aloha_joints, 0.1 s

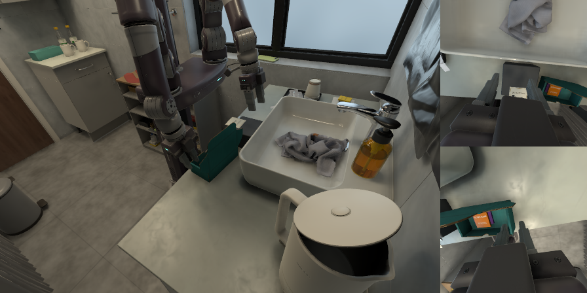R joints 47 30 9 126 35 21 -71, 304 -381 88, 13 16 -98, -13 -98 -18, 24. L joints -41 7 44 83 -13 35 46, 400 -70 166, 23 -3 -97, -9 -100 1, 61. Torso joints 695. Base. Camera 667 -736 559, -43 63 -64, 86 51 -7
[-0.720, 0.118, 0.773, 1.454, -0.235, 0.611, 0.809, 0.65, 0.812, 0.520, 0.150, 2.196, 0.605, 0.364, -1.245, 0.26, 0.695, 0.000, 0.000, 0.000]

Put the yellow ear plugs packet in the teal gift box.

[-0.563, 0.067, 0.824, 1.462, -0.252, 0.583, 0.718, 0.65, 0.812, 0.529, 0.133, 2.206, 0.608, 0.361, -1.248, 0.26, 0.695, 0.000, 0.000, 0.000]
